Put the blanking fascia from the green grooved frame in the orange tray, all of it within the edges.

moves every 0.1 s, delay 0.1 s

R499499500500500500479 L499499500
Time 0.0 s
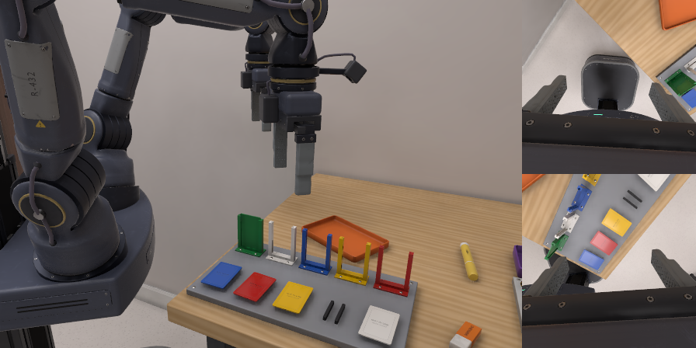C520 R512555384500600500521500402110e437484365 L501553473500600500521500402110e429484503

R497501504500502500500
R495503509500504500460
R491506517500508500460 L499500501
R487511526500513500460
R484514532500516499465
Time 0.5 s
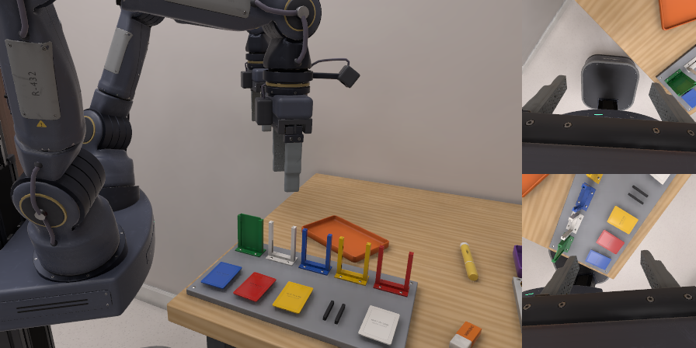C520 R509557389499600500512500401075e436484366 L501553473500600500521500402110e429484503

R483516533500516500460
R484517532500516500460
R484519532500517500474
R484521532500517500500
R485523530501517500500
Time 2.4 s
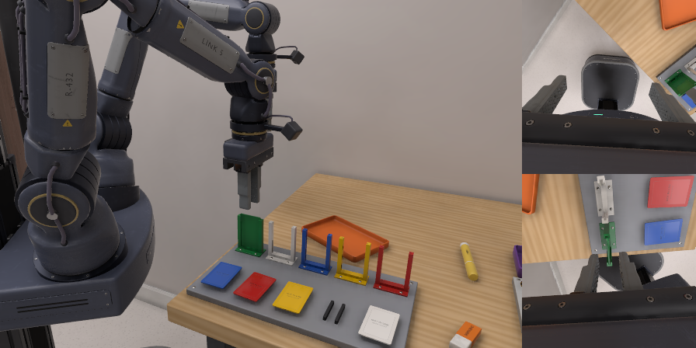C520 R495580418499600499455499411026e445485371 L501553473500600500521500402110e429484503

R499507501
R499514501
R499517501
R499515500
R499510500
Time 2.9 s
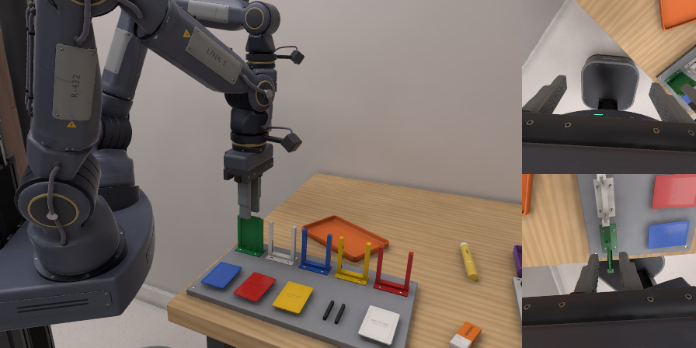C520 R495586418499600499455499411026e448485372 L501554473500600500521500402110e429484503

R499506500
hold
hold
R499499500500500499474
hold
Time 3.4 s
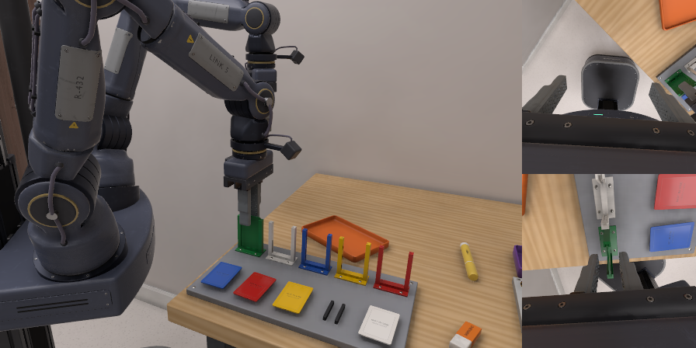C520 R495589418500600499455499411026e450486372 L501553473500600500521500402110e429484503

hold
hold
hold
hold
hold
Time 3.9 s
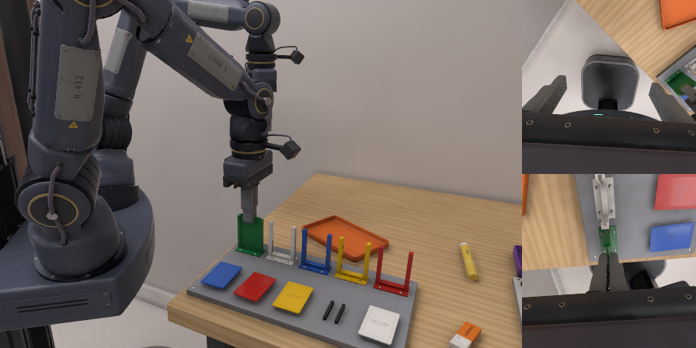C520 R495589418500600499455500411001e450486372 L501553473500600500521500402110e429484503

hold
R499494500
R499488500
R499480500
R499474500
R499469500
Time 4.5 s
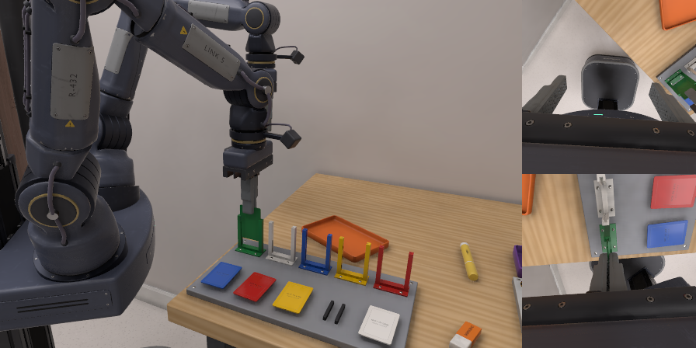C520 R495583418500600499455500411001e447485371 L501554473500600500521500402110e429484503

R499467500
R499470501
R499477501
R499487500
hold
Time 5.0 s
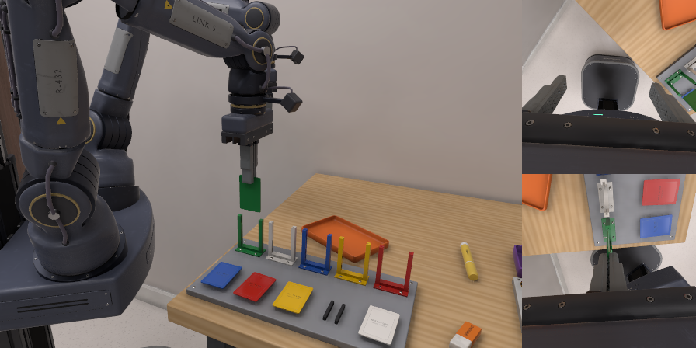C520 R495568418500600500455500411001e440483370 L501553473500600500521500402110e429484503

hold
hold
hold
R505499502502498500500
R512498505505495500500
R521497508509492500500
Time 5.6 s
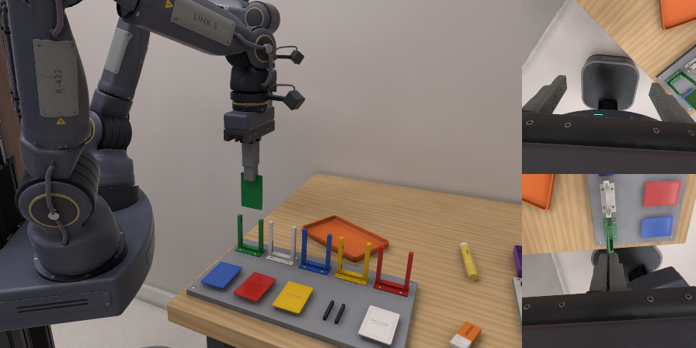C520 R497568419500600502457501410001e440483370 L501553473500600500521500402110e429484503

R527497511511489500500
R531498512512487499500
R532500513513487499500
R532503513513487499500
R531505513513486499500e532516496
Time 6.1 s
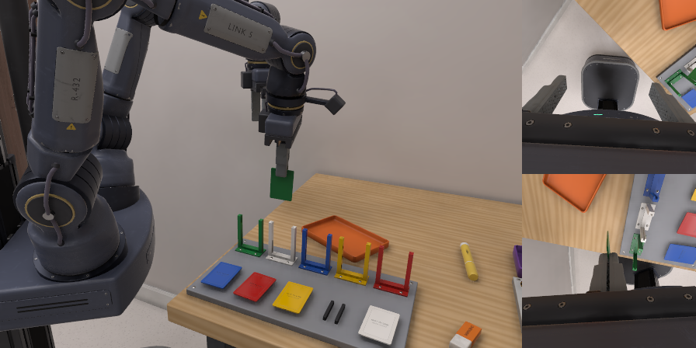C520 R513567425497597523477522405001e450486370 L501553473500600500521500402110e429484503

R530507513513487499500
R530509512513487499500
R528511512513487499500
R527513512513487499500
R525516511513487499500
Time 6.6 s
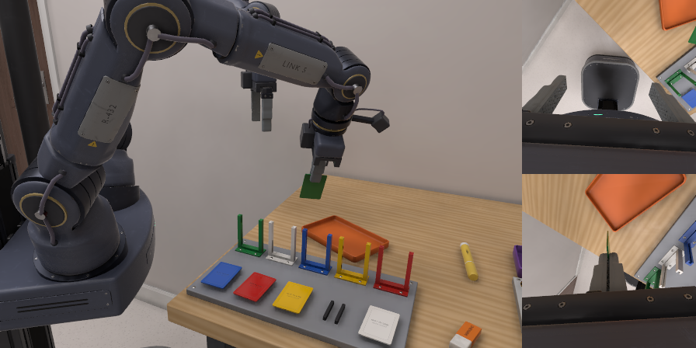C520 R529573431490589544501544410001e468497369 L501553473500600500521500402110e429484503

R524519510513487499500
R521522509513487500500
R518524508513487500500
R513523507512488499500
R509523505510490499500
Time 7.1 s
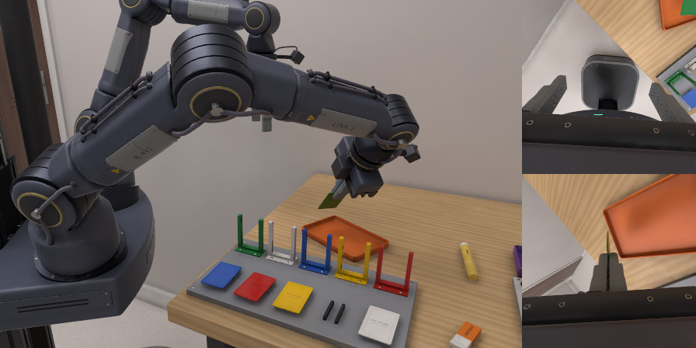C520 R541584436477577560522564426001e485516368 L501553473500600500521500402110e429484503

R504517503507493499500
R501511502504496499500
R499503502502498500500
hold
R499499500
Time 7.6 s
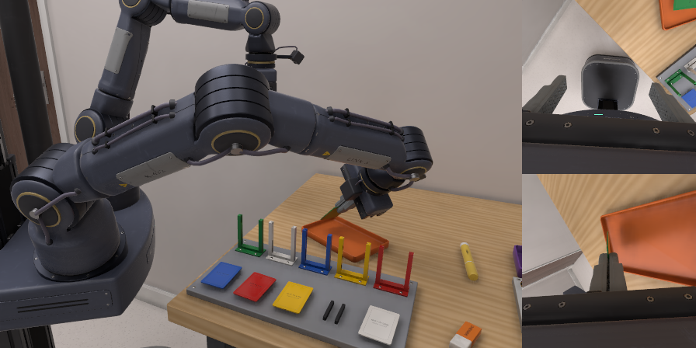C520 R543591437471571564529571435001e492527368 L501553473500600500521500402110e429483503

hold
R499501500
R499507501
R499514501
R499514500
R499509500
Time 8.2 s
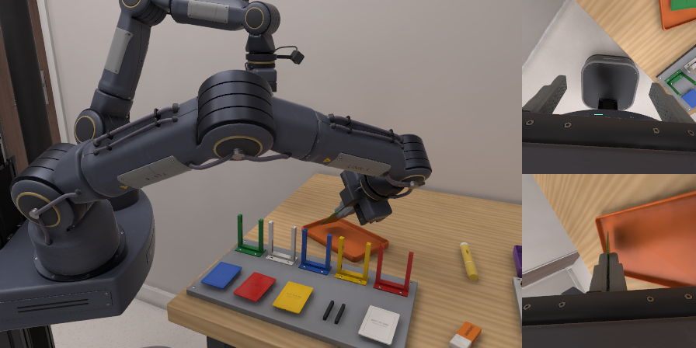C520 R543595438471571564529571435001e493528368 L501553473500600500521500402110e429484503

R499504500
hold
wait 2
R499499500500500500540
R499499500500500500540
R499499500500500500540
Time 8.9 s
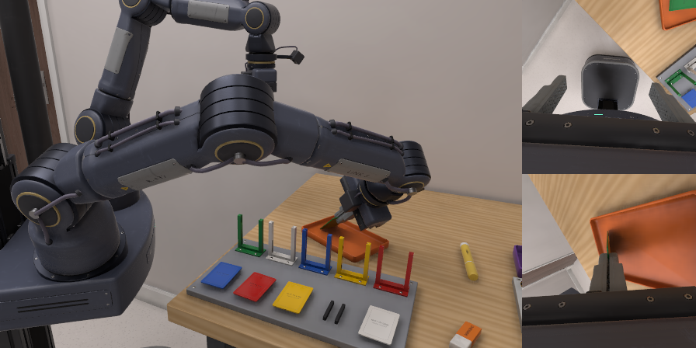C520 R543597437471571564529571435001e493529368 L501553473500600500521500402110e429484503

R499499501500500500540
R499499501500500499540
R499499500500500499540
R499499500500500500540
R499499500500500500540
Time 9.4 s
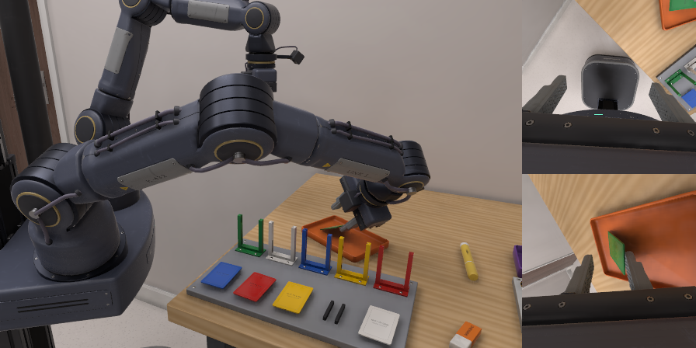C520 R543597437471571565529571435043e493529368 L501553473500600500521500402110e429484503

R499499501500500500539
hold
hold
hold
hold
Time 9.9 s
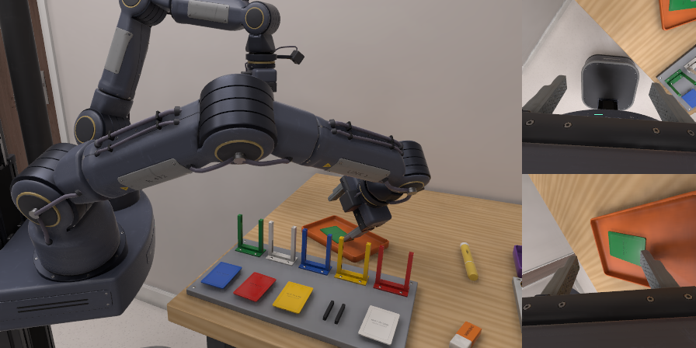C520 R543597438471571565529571435084e493529368 L501553473500600500521500402110e429484503

hold
R499499499
R500499498
R501496496
R501491495
R503480491
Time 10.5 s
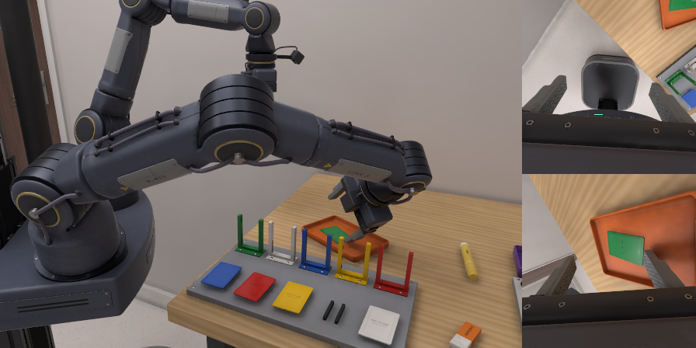C520 R544596437471571565529571435089e493529367 L501553473500600500521500402110e429484503

R506469485
R507464482
R507464483
R505473487
R501487494
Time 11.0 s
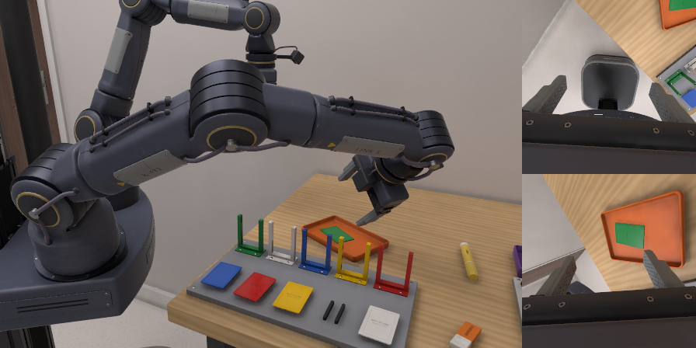C520 R547581429471571565529571435089e491525367 L501553473500600500521500402110e429484503

hold
hold
R499500501
hold
R499500501
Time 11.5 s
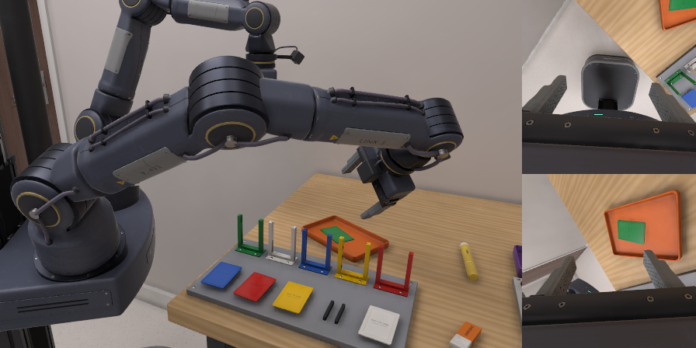C520 R548578427471571565529571435089e490524367 L501553473500600500521500402110e429484503

hold
R499500501
hold
R499499501
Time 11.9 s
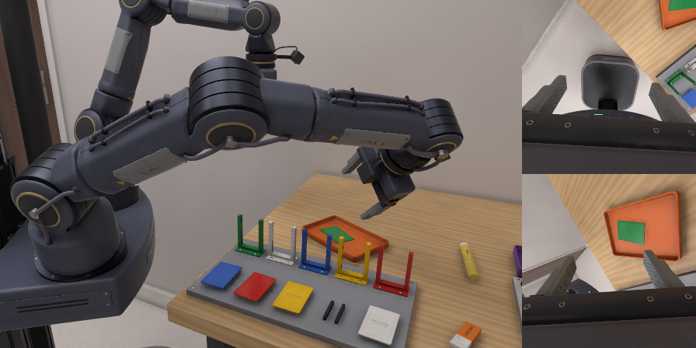C520 R548578427471571565529571435089e490524367 L501553473500600500521500402110e429484503

hold
hold
hold
hold
hold
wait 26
done
